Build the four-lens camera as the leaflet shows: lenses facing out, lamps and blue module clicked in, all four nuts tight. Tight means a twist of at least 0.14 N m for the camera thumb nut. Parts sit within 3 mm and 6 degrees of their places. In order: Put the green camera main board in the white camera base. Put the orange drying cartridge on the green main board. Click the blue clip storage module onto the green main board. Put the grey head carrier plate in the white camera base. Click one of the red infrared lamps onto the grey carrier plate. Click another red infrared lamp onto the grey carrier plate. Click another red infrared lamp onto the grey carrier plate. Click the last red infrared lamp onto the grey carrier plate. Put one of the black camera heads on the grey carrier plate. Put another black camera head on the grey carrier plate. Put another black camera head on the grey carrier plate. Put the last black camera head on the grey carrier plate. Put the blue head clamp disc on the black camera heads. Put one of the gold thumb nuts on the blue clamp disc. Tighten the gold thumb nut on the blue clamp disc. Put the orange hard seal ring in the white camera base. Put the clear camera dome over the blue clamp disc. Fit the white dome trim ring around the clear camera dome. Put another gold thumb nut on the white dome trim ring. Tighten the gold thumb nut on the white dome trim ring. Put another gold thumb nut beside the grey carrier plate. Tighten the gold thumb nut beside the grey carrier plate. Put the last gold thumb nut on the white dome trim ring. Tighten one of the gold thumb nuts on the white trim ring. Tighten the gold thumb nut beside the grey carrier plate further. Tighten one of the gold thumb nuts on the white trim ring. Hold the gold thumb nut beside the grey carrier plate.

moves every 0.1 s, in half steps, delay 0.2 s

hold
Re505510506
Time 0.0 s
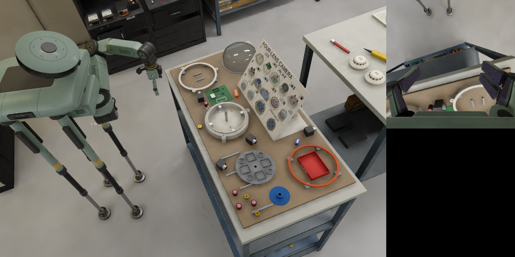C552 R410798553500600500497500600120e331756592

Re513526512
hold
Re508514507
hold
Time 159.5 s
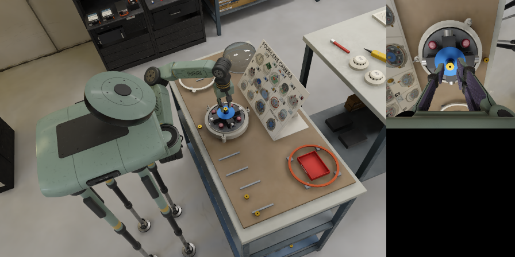C552 R502786495500600500404500470027e425754526

R570518414500490500497e590476485
R569522418501492498500e600498488
R569524416499492498500e607512486
R567524416498492499500e610520483
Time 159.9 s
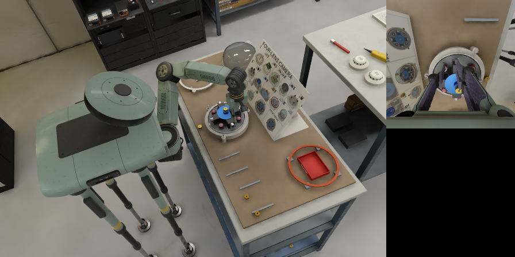C552 R515788480499600500407499464024e439749523

R567522416498492499500e605510471
R569522416501490498500e601508464
R569522416501490498500e602520460
R570524414499492498500e598520452
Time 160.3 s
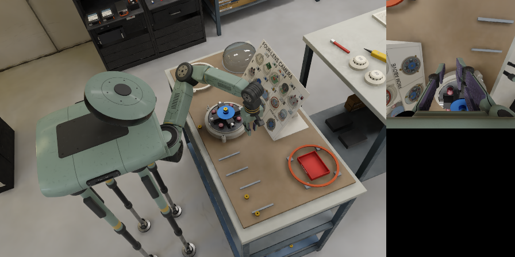C552 R531793460499600500409499458024e467751517

R570526414499492498500
R569524416499490498500
R569522416501490498500
R571522417501492498497
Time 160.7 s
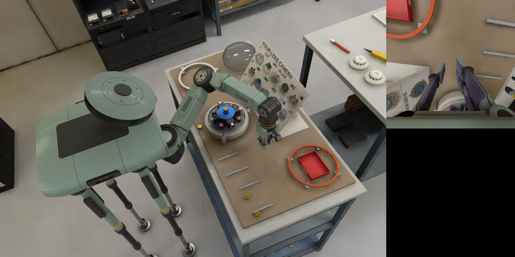C552 R545798442499600500412499452024e487753505

R569522416499492498500
R569524418499492498500
R565524423499492498500
R556522433501492498500
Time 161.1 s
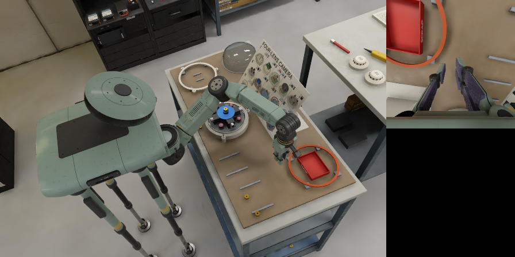C552 R558802426499600500415499448021e499754492

R539524455
R522526475499498498500
R511520493
hold
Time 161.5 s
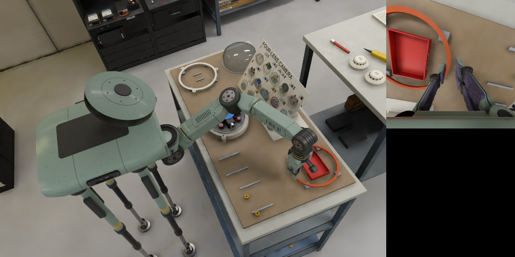C552 R570807412499600501418500443021e509758477

hold
hold
R499512502
R499522502
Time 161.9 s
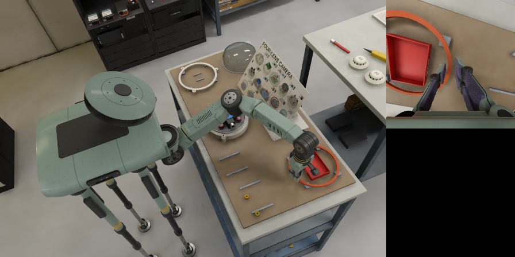C552 R571809411500600500418500443021e509758477

R499524502
R499518502
R499510502
R499504502
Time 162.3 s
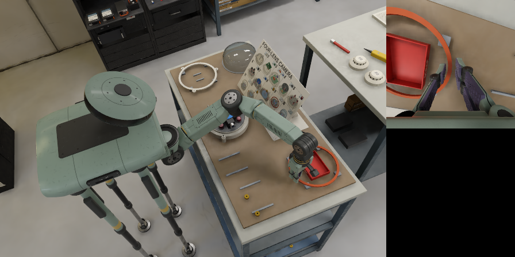C552 R571813411500600500418500443021e510760478

hold
R500500500500500500479
hold
hold
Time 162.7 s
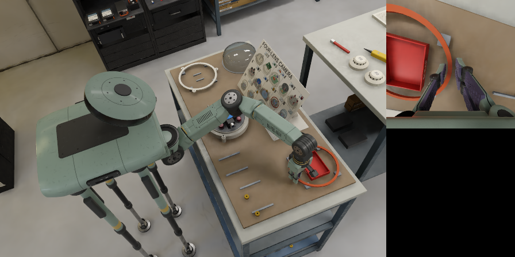C552 R570814412500600500418500443021e510760478

hold
hold
hold
hold
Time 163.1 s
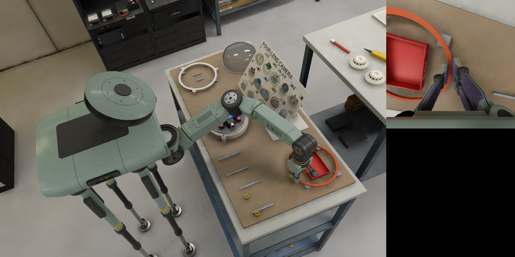C552 R570814412500600500418500443009e510760478

hold
hold
hold
R496480499
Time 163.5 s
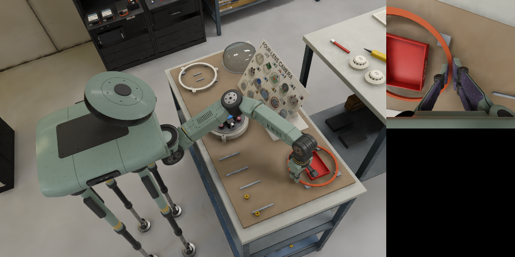C552 R570814412500600500418500443008e510760478

R487462494
R457456483
R425464473
R405470484e481496534
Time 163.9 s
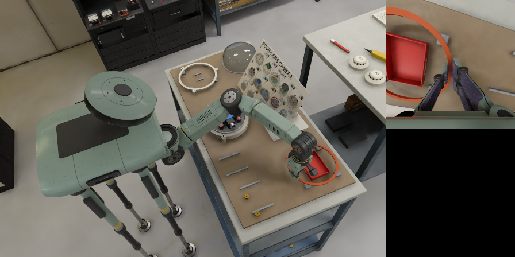C552 R568809411500600500418500443008e509759478

R397474502e477504547
R395476523e464496558
R399474536
R406474547
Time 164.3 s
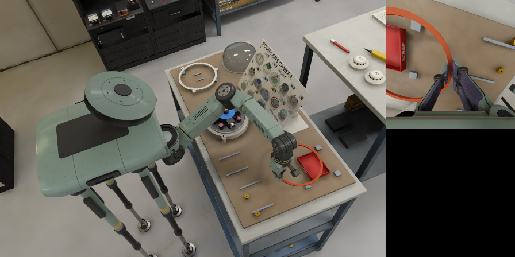C552 R548803409501600500418501443008e504756485

R409474558
R415474566
R420474570
R426474574
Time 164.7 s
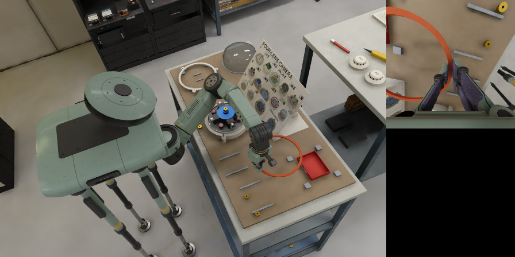C552 R529797420501600500418501443008e493753499

R426474580
R430474581e413506559
R431474584e406508555
R435474585
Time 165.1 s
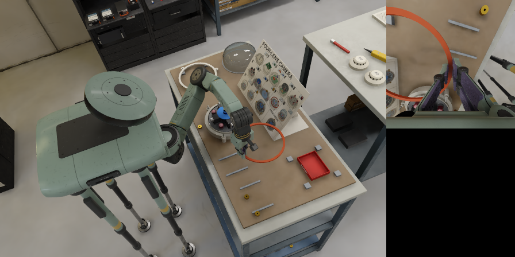C552 R513792435501600499418501443008e477754513

R436474587e401520545
R437476590e383506536
R435482591e369502527
R439500586e359502516
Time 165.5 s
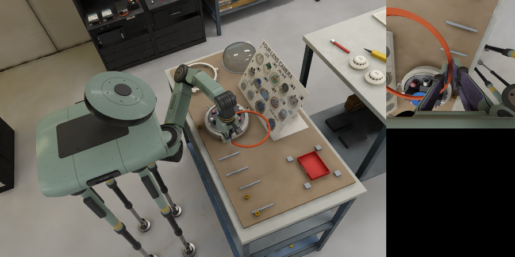C552 R499786453501600499418500443008e457757524

R440520586e346504504
R441538585e343504488
R445550579e352510478
R456556562e387518479
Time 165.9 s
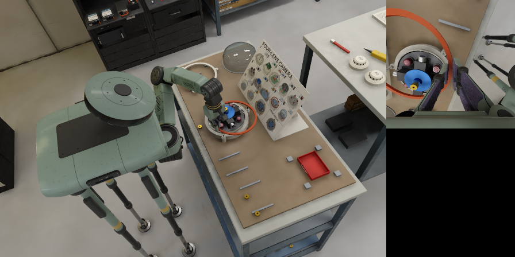C552 R486788472500600500418500443008e427758528

R469558547e415516478
R484552526e448510484
R493538508
R500520500
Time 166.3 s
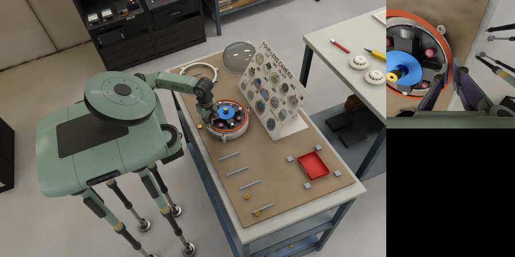C552 R478800484500600499418500443008e402762524

R500506500
hold
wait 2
R504502501501500504500
R506504502502500507500
